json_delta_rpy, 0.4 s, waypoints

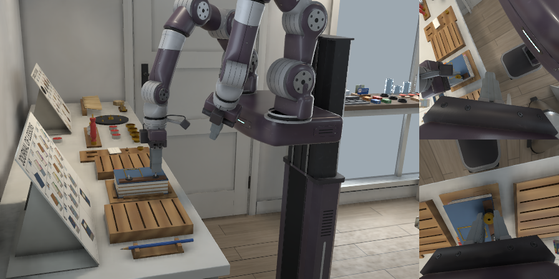R 400 24 959, 0 0 -100, 1 100 0, 22. L 242 98 1072, 3 -53 -85, -77 54 -36, 0. Base. Camera 645 1284 1426, -30 -91 -28, -95 30 3

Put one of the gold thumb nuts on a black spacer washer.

{"right": {"position": {"x": -0.9, "y": -0.2, "z": -10.2}, "grip": 0.08}, "left": {"position": {"x": 0.0, "y": 0.1, "z": 0.0}, "rotation": {"roll": 0.0, "pitch": -0.1, "yaw": 0.0}}}
